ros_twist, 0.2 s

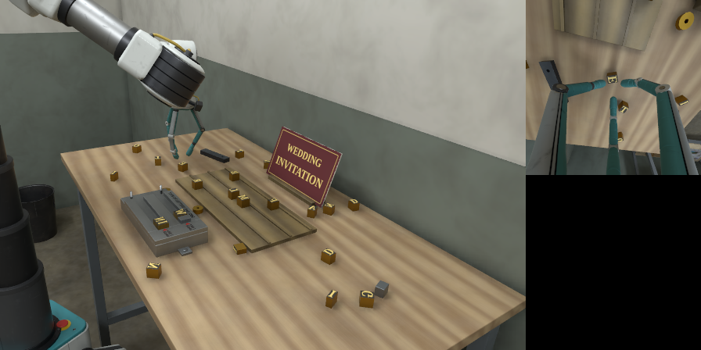R 432 -254 56, 1 9 -100, -74 68 5, 34, tips 0 -24 200, 21 12 200, -20 12 200. Base. Camera -489 -1112 529, 78 48 -40, 53 -85 3

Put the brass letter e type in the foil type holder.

twist: {linear: {x: -0.002, y: -0.001, z: -0.037}, angular: {x: -0.17, y: 0.01, z: 0.28}}
gripper: {position: 0.034}
thumb: {thumb_x: 0.000, thumb_y: 0.000, thumb_z: 0.000}
index: {index_x: 0.000, index_y: 0.000, index_z: 0.000}
middle: {middle_x: 0.000, middle_y: 0.000, middle_z: 0.000}
cmd_vel: {linear: {x: 0.000, y: 0.000}, angular: {z: 0.00}}
